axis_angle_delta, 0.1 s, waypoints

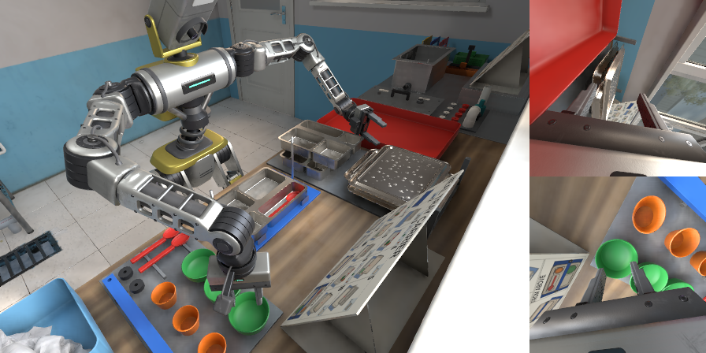R 569 -282 894, -1 0 -100, -69 -72 0, 44. L 475 483 904, 94 -31 -16, 15 -5 99, 72. Base. Camera 842 -453 1448, -58 54 -61, 72 69 -7

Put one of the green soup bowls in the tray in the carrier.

right position: 0.1 0.1 -1.4; rotation: 0.21 -0.44 -0.87 0.9
left position: 0.0 0.0 0.1
base: 0.0 0.0 0.0
